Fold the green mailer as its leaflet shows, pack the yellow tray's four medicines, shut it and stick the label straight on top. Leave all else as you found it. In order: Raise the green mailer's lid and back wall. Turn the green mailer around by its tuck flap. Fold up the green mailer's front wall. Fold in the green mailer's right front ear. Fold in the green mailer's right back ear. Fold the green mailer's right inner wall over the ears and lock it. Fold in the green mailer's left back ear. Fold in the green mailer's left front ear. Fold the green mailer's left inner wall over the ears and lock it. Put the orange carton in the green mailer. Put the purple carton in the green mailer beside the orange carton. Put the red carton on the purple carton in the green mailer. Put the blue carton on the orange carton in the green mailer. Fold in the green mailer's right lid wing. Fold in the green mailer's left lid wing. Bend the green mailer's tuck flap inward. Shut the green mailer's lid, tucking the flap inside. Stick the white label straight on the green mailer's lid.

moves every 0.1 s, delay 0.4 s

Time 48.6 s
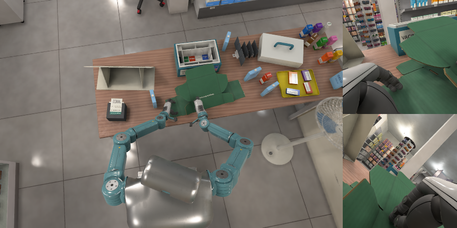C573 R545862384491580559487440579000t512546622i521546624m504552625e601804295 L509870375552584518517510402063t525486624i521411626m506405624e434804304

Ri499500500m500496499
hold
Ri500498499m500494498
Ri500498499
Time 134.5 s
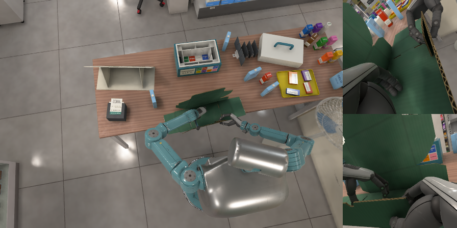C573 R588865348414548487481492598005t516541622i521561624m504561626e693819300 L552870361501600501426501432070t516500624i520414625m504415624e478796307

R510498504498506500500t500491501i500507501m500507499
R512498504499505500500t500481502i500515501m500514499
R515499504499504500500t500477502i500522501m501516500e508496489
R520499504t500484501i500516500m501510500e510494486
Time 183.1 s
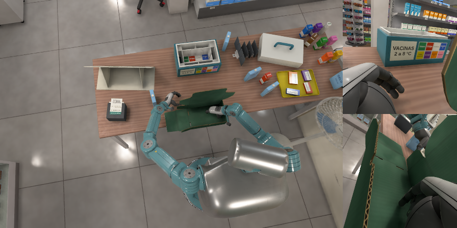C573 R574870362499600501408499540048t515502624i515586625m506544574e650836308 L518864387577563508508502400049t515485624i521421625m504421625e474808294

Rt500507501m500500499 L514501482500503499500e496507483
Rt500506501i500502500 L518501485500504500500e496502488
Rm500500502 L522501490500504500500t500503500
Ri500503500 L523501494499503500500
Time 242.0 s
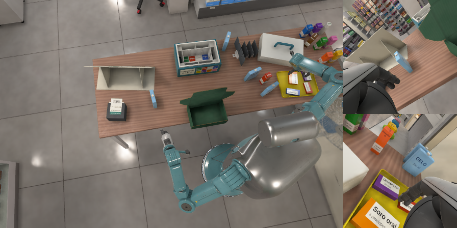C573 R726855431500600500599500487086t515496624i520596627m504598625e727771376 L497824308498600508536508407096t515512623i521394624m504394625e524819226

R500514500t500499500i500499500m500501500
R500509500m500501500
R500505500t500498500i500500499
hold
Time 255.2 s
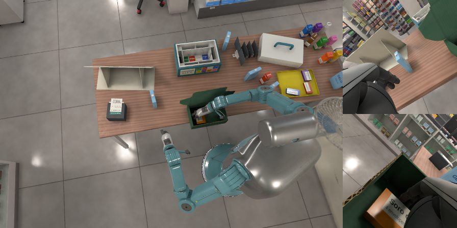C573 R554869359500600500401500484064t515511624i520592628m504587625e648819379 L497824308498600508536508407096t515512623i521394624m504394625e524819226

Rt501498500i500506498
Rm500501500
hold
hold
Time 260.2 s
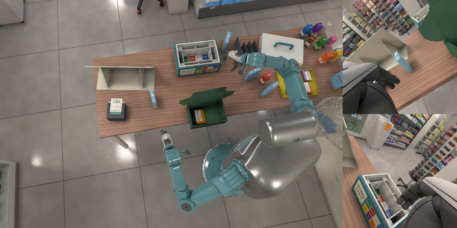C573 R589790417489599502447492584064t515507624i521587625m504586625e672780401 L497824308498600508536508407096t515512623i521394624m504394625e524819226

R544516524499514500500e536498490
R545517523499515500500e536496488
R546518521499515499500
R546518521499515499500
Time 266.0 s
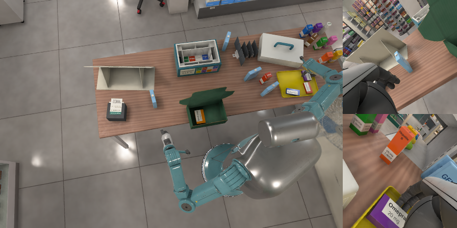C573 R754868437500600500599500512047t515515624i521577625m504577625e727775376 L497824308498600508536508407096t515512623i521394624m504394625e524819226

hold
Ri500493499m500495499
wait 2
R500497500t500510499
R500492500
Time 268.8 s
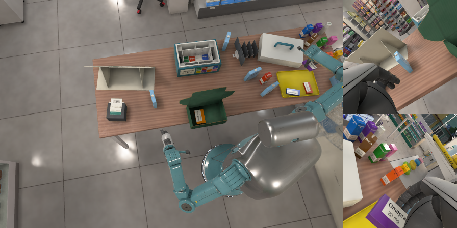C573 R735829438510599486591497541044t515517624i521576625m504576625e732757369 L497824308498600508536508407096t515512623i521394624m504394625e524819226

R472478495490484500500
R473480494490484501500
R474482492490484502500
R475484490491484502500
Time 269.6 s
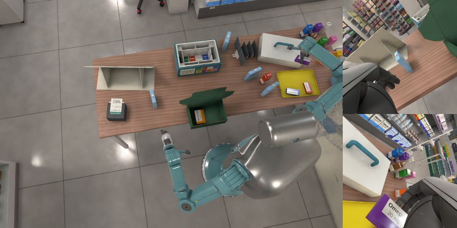C573 R711807434523592469561512579044t515517624i521576625m504576625e730759371 L497824308498600508536508407096t515512623i521394624m504394625e524819226

R479496484491484505500
R479499483491485506500
R480501482491485506500
R480503482492484506500
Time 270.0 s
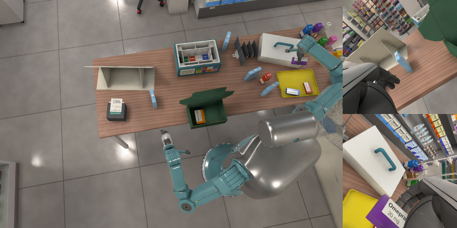C573 R701802429527589463540525588044t515517624i521576625m504576625e729762374 L497824308498600508536508407096t515512623i521394624m504394625e524819226

R480504480492484506500
R480507479492485507500
R480509478492485508500t501511498i499493499
R479511477493485508500
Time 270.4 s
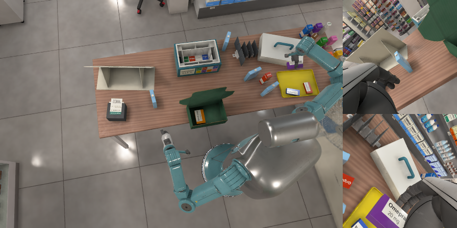C573 R692801421530586458516539591044t515517624i521576625m504576625e729762374 L497824308498600508536508407096t515512623i521394624m504394625e524819226

R479512477494484508500
R478514476494484509500
R478515475494485509500
R477516474495485509500
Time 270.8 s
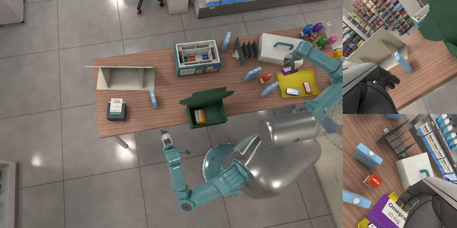C573 R683804412532584456491549587044t515517624i521576625m504576625e730760372 L497824308498600508536508407096t515512623i521394624m504394625e524819226

R475517474496484510500
R474518474496484510500
R472519474497484510500
R470519474498484510500
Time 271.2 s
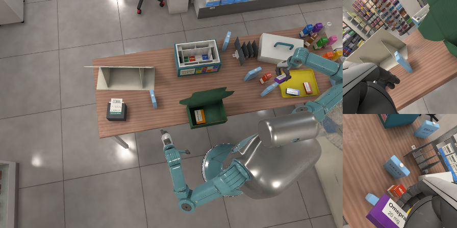C573 R674809402532584456465554577044t516517624i521576625m504576625e731758370 L497824308498600508536508407096t515512623i521394624m504394625e524819226

R469519473498484510500
R467519474499485510500
R464519474500485510500
R461519475501484510500
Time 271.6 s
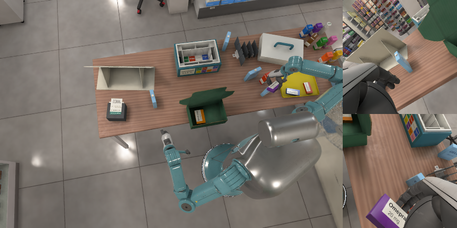C573 R662817391530586459441551563044t516517624i521576625m504576625e731759371 L497824308498600508536508407096t515512623i521394624m504394625e524819226

R459518475502484510500
R457517476502484510500
R455516477503485510500e463544517
R453514478504485509500
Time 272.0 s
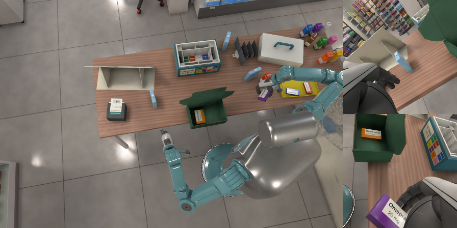C573 R648825380527590465421541546044t516517624i521576625m504576625e727769377 L497824308498600508536508407096t515512623i521394624m504394625e524819226

R451512479505485509500
R450510481505486509500
R450509482505487509500
R449507484505487508500
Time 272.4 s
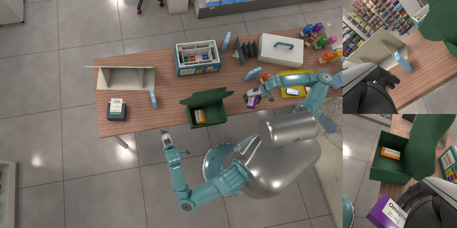C573 R629833370521594474408528527044t516517624i521576625m504576625e714788385 L497824308498600508536508407096t515512623i521394624m504394625e524819226

R448505486506488508500
R448504487507488508500
R449503487507489507500
R455503489506490506500
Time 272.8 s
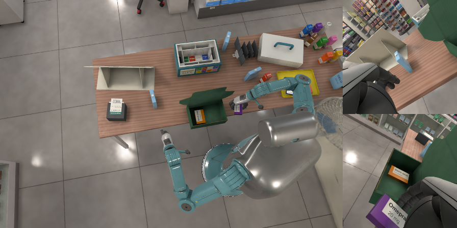C573 R608838363513598484401515508044t516517624i521576625m504576625e693805389 L497824308498600508536508407096t515512623i521394624m504394625e524819226

R463503492504492506500
R478506501502495504500
R491510509
R497516516
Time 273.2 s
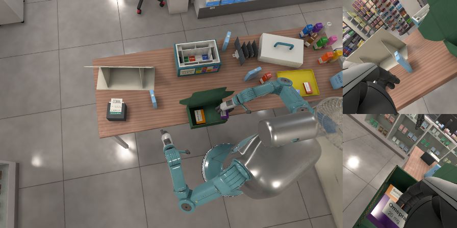C573 R585840358505600496401505491044t516517624i521576625m504576625e671812388 L497824308498600508536508407096t515512623i521394624m504394625e524819226

R498521517
R499525512
R500528506t500510499
R500529502
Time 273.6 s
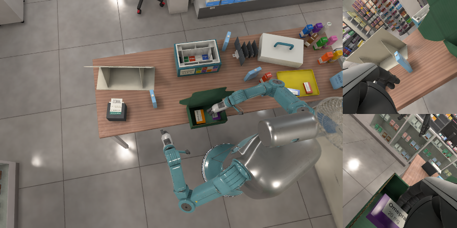C573 R574843358500600500401500483044t516517624i521576625m504576625e663814387 L497824308498600508536508407096t515512623i521394624m504394625e524819226

R500528501
R500528500
R500526500
R500519499
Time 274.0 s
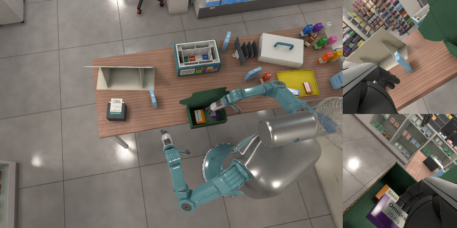C573 R574853363500600499401500483044t515517624i521576625m504576625e666816385 L497824308498600508536508407096t515512623i521394624m504394625e524819226

R500513500
R500508500
R500505500
hold
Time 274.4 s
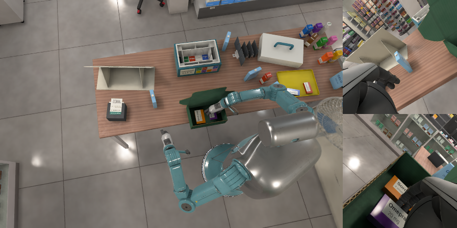C573 R574865363500600499401500483044t515517624i521576625m504576625e668820382 L497824308498600508536508407096t515512623i521394624m504394625e524819226

R500502499
hold
hold
Rt500505500i500497500m500498500
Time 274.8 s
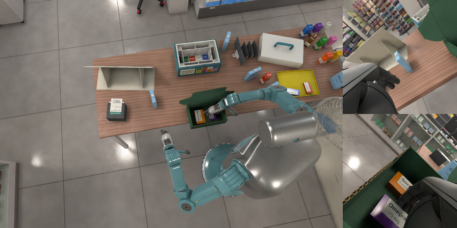C573 R574869363500600500401500483044t515517624i521576625m504576625e668821381 L497824308498600508536508407096t515512623i521394624m504394625e524819226

Rt501500500i501500500m500500501
Rt500499500i500501500m500501500
Rt500499500i500502500m500502500
Rt500498500i500502500m500503500
Rt500498500i500503500m500503500
Rt500494500i500506500m500506500
Rt500495500i500506500
Rt500497500
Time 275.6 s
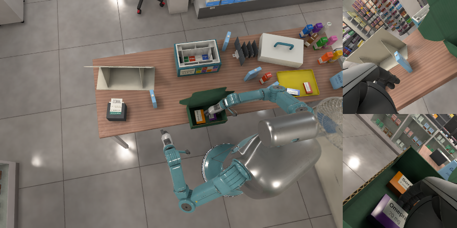C573 R574869363500600500401500483048t515514624i521577625m504578625e668822381 L497824308498600508536508407096t515512623i521394624m504394625e524819226

hold
hold
hold
hold
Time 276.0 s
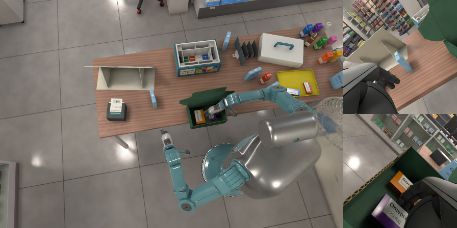C573 R574869363500600500401500483059t515509624i521583625m504583625e668822381 L497824308498600508536508407096t515512623i521394624m504394625e524819226

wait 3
R500498500
R500495500
R500487501
R500476501
R500469500
R500465500e495486512
R501464497
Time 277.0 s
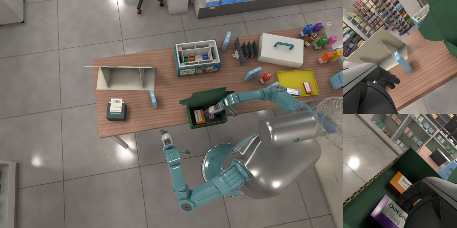C573 R574868363500600500401500483060t515509624i521584625m504584625e668821381 L497824308498600508536508407096t515512623i521394624m504394625e524819226

R502465492
R502470487
R502477485
R502485489
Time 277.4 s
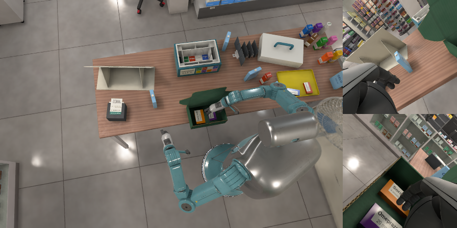C573 R574856363500600500401500483060t515509624i521584625m504584625e667817385 L497824308498600508536508407096t515512623i521394624m504394625e524819226

R501494495
R500499498500500500500
hold
hold
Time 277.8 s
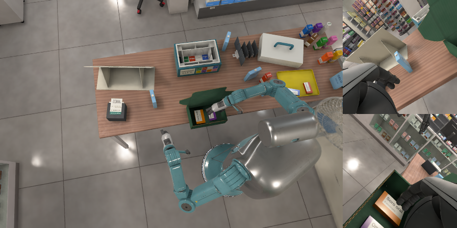C573 R574843358500600500401500483060t515509624i521584625m504584625e664814387 L497824308498600508536508407096t515512623i521394624m504394625e524819226

hold
R511491505500502499500t500499500i500502500m500502500
R523482510499505499500
R534474514499507499500i500501500
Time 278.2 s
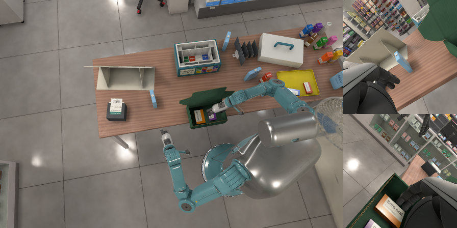C573 R575842357500600500401500483060t515509624i521584625m504584625e663814387 L497824308498600508536508407096t515512623i521394624m504394625e524819226

R539470516499508499500
R541469519499508498500
R542471520498508498500
R542473522498509498500
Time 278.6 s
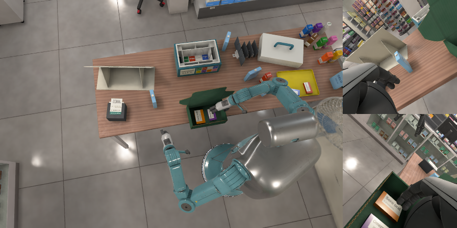C573 R581837359501600499401501488062t515508624i521586625m504585625e667812389 L497824308498600508536508407096t515512623i521394624m504394625e524819226

R542474525499510498500
R542476527499510498500
R542478528499510498500
R542480529499510498500
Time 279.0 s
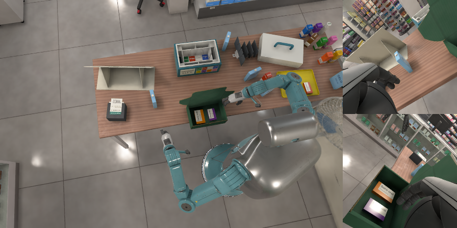C573 R599824367502600497400502500062t515508624i521586625m504586625e683803393 L497824308498600508536508407096t515512623i521394624m504394625e524819226

R542481530500510498500
R542483531500511498500
R541485533500512498500
R541486534500512498500
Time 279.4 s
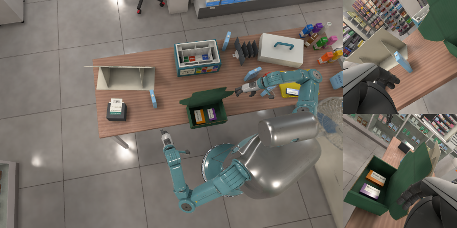C573 R617814378504600495401504515062t515508624i521586625m504586625e704790391 L497824308498600508536508407096t515512623i521394624m504394625e524819226

R542487534500512498500e527452464
R542489535500512498500e520460466
R541491535500513499500e514469470
R541493535500514498500e509478477
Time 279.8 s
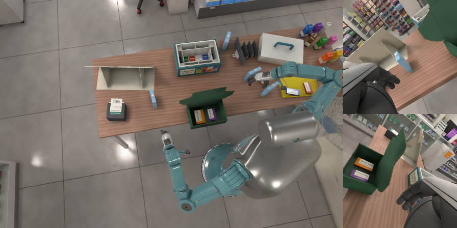C573 R635807392505600494405507531062t515508624i521586625m504586625e724771379 L497824308498600508536508407096t515512623i521394624m504394625e524819226

R542494536501514498500e506485482
R542495536501514498500e505490486
R541496536501515498500
R541498536501515498500
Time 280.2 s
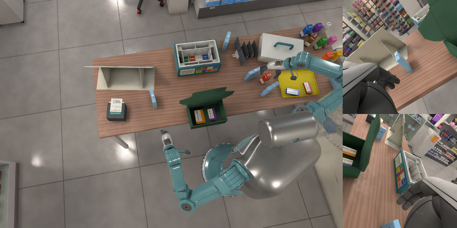C573 R653802406506600493413508548062t515508624i521586625m504586625e733753365 L497824308498600508536508407096t515512623i521394624m504394625e524819226

R542500536501516498500
R542501535501517498500
R542503534502518498500
R541504533502518498500
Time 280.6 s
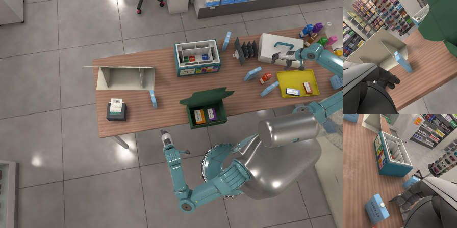C573 R671800421507599492425510565062t515508624i521586625m504586625e736748359 L497824308498600508536508407096t515512623i521394624m504394625e524819226

R540505532502519498500
R538508529502519498500
R536509526502519498500
R534510523502518498500
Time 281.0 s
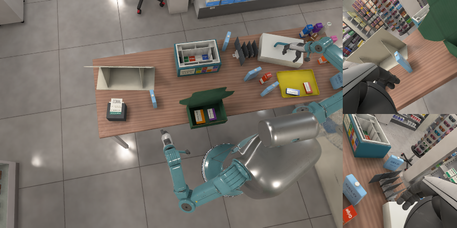C573 R689801436507599492444510582062t515508624i521586625m504586625e735748358 L497824308498600508536508407096t515512623i521394624m504394625e524819226

R533510521502518498500
R532511518502519499500
R530512515502519499500
R528513511502519498500
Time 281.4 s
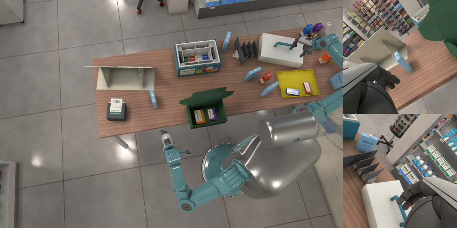C573 R705804448507599492469510595062t515508624i521586625m504586625e734749361 L497824308498600508536508407096t515512623i521394624m504394625e524819226

R526514508502519498500
R525514506502518499500
R524514504502518499500
R522515500502519499500
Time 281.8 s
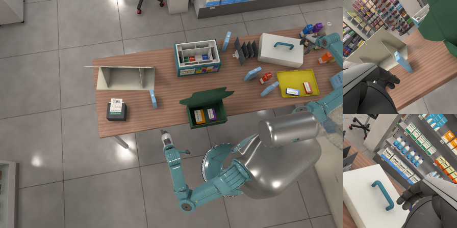C573 R719809455506600493496508600062t515508624i521586625m504586625e733750364 L497824308498600508536508407096t515512623i521394624m504394625e524819226

R521516497502519499500
R520516494502519500500
R519517491502519500500
R517517488502519499500
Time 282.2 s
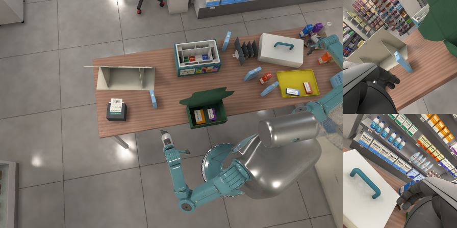C573 R729815457506600493524505597062t515508624i521586625m504586625e732751366 L497824308498600508536508407096t515512623i521394624m504394625e524819226

R515517486502519499500
R514517483501519500500
R513518480501518500500
R512518477502519500500
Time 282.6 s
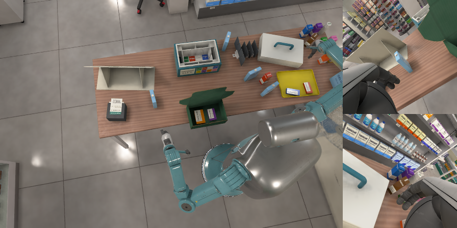C573 R737822454504600495550502587062t515508624i521586625m504586625e732751366 L497824308498600508536508407096t515512623i521394624m504394625e524819226

R511518475502519500500
R510518472501519501500
R509519469501519501500
R507519466501519500500
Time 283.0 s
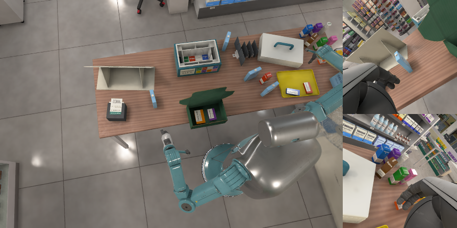C573 R743830446503600496572500570062t515508624i521586625m504586625e732749365 L497824308498600508536508407096t515512623i521394624m504394625e524819226

R506519464501519500500
R505519462501519501500
R505519462501518501500
R504517466501516501500
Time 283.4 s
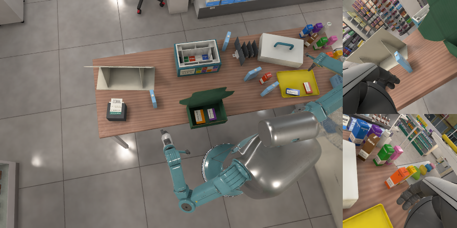C573 R747838434502600498588500547062t515508624i521586625m504586625e732748364 L497824308498600508536508407096t515512623i521394624m504394625e524819226

R504514472501513500500
R502508484500508500500
hold
hold
